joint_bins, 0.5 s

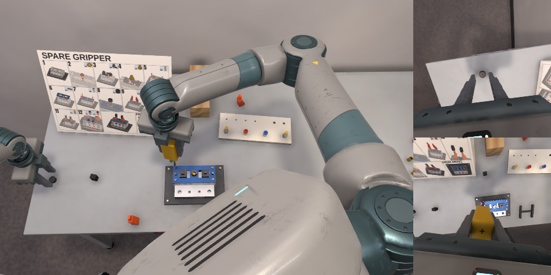R joints 73 17 -88 116 73 -94 130, 459 6 216, 0 0 -100, -53 -85 0, 42. L joints 78 51 -119 88 82 -52 -65, 568 408 37, 0 0 -100, 96 -29 0, 39. Torso joints 929. Base. Camera 72 36 1053, 42 -15 -90, -31 -95 1

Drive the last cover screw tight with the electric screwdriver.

129 128 129 130 130 127 129 63 128 129 128 129 127 128 129 79 128 128 128 128
